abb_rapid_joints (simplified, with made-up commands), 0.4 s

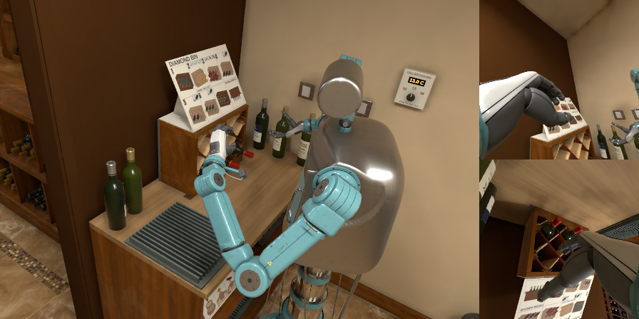R joints 14 119 -93 119 -87 -64 35, 264 -591 300, 88 -42 21, 40 44 -80, 96, tips 16 -8 124, 21 102 125, 4 102 125. L joints 32 20 -24 118 105 -44 -14, 372 -21 478, -20 -94 -29, -44 35 -83, 29, tips 15 -25 125, 21 -69 126, 4 -69 125. Torso joints 428. Base. Camera 171 1024 1053, 13 -84 -52, -97 -21 10
T_ROB_R: MoveAbsJ [13.7,119.0,-93.0,119.5,-87.0,-63.6,34.9], v10, fine, tool0;
T_ROB_R: g_MoveTo 95.6;
T_ROB_R: Set_thumb [15.5,-8.2,124.3];
T_ROB_R: Set_index [21.4,102.4,125.4];
T_ROB_R: Set_middle [4.4,102.3,125.3];
T_ROB_L: MoveAbsJ [32.5,20.2,-24.3,118.1,105.1,-44.2,-14.5], v10, fine, tool0;
T_ROB_L: g_MoveTo 29.4;
T_ROB_L: Set_thumb [15.2,-24.6,125.0];
T_ROB_L: Set_index [21.4,-69.0,125.8];
T_ROB_L: Set_middle [4.1,-69.0,125.4];
Set_torso [427.9];
Set_base [0.0,0.0,0.0];

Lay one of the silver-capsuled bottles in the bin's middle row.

T_ROB_R: MoveAbsJ [15.7,128.6,-88.9,123.8,-78.8,-58.2,51.5], v150, fine, tool0;
T_ROB_R: g_MoveTo 95.4;
T_ROB_R: Set_thumb [15.4,-8.2,124.4];
T_ROB_R: Set_index [21.4,102.4,125.6];
T_ROB_R: Set_middle [4.4,102.1,125.3];
T_ROB_L: MoveAbsJ [32.5,20.2,-24.3,118.1,105.1,-44.2,-14.4], v10, fine, tool0;
T_ROB_L: g_MoveTo 29.5;
T_ROB_L: Set_thumb [15.2,-24.7,125.0];
T_ROB_L: Set_index [21.0,-69.2,125.8];
T_ROB_L: Set_middle [4.1,-69.3,125.1];
Set_base [0.0,0.2,0.0];
